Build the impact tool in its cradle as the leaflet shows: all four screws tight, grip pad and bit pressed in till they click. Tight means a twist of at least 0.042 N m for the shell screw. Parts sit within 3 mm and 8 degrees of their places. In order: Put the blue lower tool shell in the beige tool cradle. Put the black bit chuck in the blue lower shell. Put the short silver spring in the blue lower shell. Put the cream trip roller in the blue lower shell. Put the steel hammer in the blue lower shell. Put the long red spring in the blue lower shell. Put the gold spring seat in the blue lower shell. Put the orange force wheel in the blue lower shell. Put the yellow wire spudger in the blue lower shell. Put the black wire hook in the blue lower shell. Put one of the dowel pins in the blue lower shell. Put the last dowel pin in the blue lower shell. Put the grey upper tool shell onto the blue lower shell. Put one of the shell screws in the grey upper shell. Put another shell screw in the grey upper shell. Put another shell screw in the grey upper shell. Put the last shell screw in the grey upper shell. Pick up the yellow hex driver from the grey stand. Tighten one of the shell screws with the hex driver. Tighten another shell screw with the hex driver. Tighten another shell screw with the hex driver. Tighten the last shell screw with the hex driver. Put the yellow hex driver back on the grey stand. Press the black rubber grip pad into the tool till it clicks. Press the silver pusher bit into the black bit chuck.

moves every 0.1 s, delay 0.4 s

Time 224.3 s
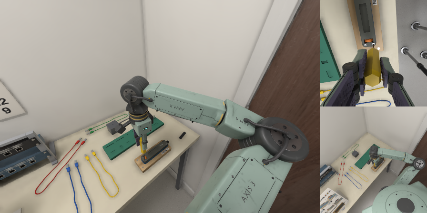C535 R484602329500600500571500429020e566559296

R500500500500442500500e500499500
R500500500500444500500e500501501
R500500501500448500500
R500500501500465500500
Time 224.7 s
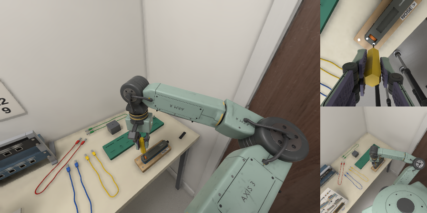C535 R484602329500600500600500493020e566559296

hold
hold
R500500500500500500500
hold
